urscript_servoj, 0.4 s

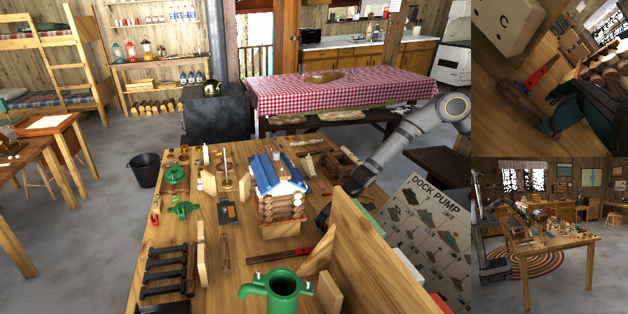R joints 35 50 27 96 -55 8 27, 568 -93 848, -3 0 -100, 100 4 -3, 40, tips 13 13 105, 18 66 106, 3 66 105. Torso joints 577. Base. Camera 935 559 1545, -6 -87 -49, -99 11 -6
servoj([0.6190, 0.8661, 0.4731, 1.6820, -0.9650, 0.1339, 0.4791])
rq_move(127)
set_thumb([0.013, 0.013, 0.105])
set_index([0.018, 0.066, 0.106])
set_middle([0.003, 0.066, 0.105])
set_torso([0.577])
set_base([0.000, 0.000, 0.0000])

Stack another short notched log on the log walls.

servoj([0.4683, 0.8999, 0.2692, 1.6781, -0.9483, -0.0320, 0.5465])
set_thumb([0.013, 0.012, 0.105])
